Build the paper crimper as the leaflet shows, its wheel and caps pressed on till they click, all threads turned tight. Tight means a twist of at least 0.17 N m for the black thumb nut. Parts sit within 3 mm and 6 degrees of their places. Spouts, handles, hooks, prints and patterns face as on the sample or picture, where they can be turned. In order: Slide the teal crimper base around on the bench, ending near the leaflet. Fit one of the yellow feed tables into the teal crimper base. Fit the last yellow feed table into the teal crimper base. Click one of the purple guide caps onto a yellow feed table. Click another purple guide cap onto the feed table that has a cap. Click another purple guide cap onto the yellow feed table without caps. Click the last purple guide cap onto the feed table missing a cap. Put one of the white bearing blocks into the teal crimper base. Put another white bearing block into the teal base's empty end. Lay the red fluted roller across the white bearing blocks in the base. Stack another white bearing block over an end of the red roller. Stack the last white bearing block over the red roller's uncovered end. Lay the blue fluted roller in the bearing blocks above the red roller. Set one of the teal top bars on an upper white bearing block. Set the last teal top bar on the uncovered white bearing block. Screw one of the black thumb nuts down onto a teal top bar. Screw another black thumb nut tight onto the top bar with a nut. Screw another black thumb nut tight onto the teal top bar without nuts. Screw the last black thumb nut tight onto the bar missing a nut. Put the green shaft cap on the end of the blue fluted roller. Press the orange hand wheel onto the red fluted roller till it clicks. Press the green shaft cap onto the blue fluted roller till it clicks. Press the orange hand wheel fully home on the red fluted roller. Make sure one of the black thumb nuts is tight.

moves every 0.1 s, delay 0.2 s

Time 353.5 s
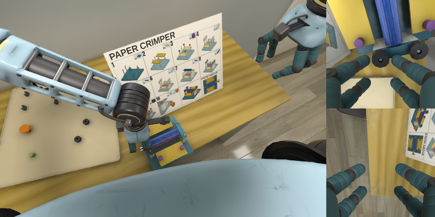C563 R566574320500600500455500589039t519472631i519528631m481528631r481472632e620545273 L478626288492600498520500402026t518521631i519479631m481479631r481522631e417532289 E487563

L500500499500497500500t500480488i500531482m500528483r500472483
L500500500500504500500t500469479i500544466m500540468r500460468
L500499502500522500500t500469480i500544465m500533473r500467473
L500498505500537500500t501468480i500545464m500532473r500468473
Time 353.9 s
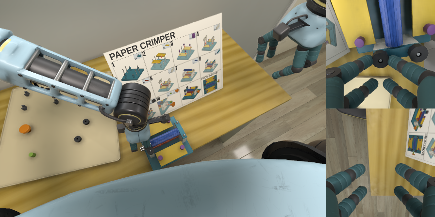C563 R566574320500600500455500589039t519472631i519528631m481528631r481472632e620545273 L478626288492600498526500403016t518516630i519483631m481494627r481507627e417532289 E487563

L500498504500535499500r500468474
L500499503500524499500t500468481
Lt498468481
hold
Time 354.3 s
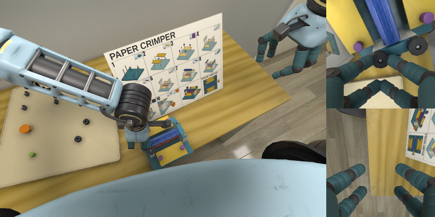C563 R566574320500600500455500589039t519472631i519528631m481528631r481472632e620545273 L478626289491600500499500400015t520515629i519484630m481496626r481505626e418532289 E487563

hold
hold
Lt499475487i500537476m500526482r500474482
Lt499491497i500514494m500510495r500490495
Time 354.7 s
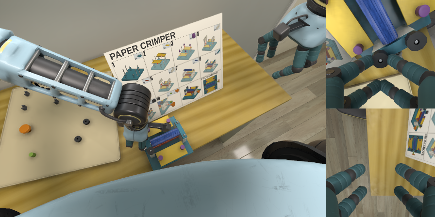C563 R566574320500600500455500589039t519472631i519528631m481528631r481472632e620545273 L478626290491600501490500400015t520515630i519484630m481496626r481505626e418532289 E487563

Lt500501500i500499500m500499500r500501500
Lt500503500i500497500m500497500r500503500
Lt500504500i500496500m500496500r500504500
Li500497500
hold
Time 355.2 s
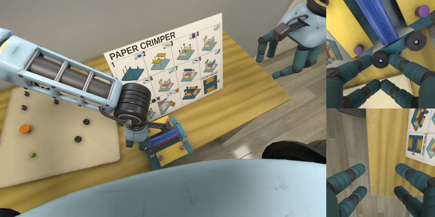C563 R566574320500600500455500589039t519472631i519528631m481528631r481472632e620545273 L478626290492600501489500401020t520518630i519482631m481493627r481507627e417532289 E487563

Lt499501500m500493502r500507502
L499498498t499501500i500498500m500490503r500510503
L499490499t499502501m500489504r500510504
L500481499t499502501m500492503r500508503
